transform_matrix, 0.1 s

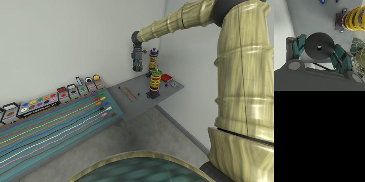R 846 -160 959, 2 -1 -100, -100 -8 -2, 85. Base. Camera 133 -16 1342, 73 -14 -67, -19 -98 0
matrix: 0.080 -0.997 0.017 0.846 -0.997 -0.080 -0.007 -0.160 0.008 -0.017 -1.000 0.959; gripper: 0.085
base: 0.000 0.000 0.000

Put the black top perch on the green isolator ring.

matrix: 0.079 -0.997 0.010 0.824 -0.997 -0.079 -0.009 -0.184 0.009 -0.010 -1.000 1.005; gripper: 0.074
